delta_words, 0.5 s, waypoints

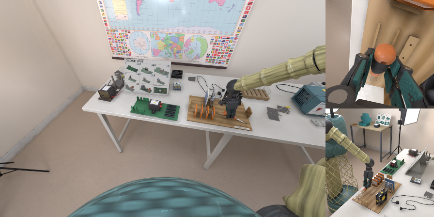R 476 644 573, 24 97 -6, 22 0 98, 32. Camera 730, 0 72 70, 100 0 0

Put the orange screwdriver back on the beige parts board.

R left 9 down 50 away 2 tipaway 3 tipleft 13 close 3
